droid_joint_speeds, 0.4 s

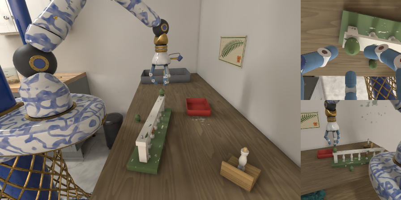R joints -46 34 -16 95 11 53 146, 463 280 182, -1 0 -100, -49 -87 0, 42, tips 0 -29 147, 25 15 147, -25 14 146. Torso joints 582. Base. Camera 448 -472 391, -6 92 -38, 100 4 -6

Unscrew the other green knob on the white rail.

[0.01, 0.17, 0.03, 0.13, 0.04, -0.31, -0.03, 0.70, 0.000, 0.000, 0.000, 0.000, 0.000, 0.000, 0.000, 0.000, 0.000, 0.000, 0.000, 0.000, 0.000]
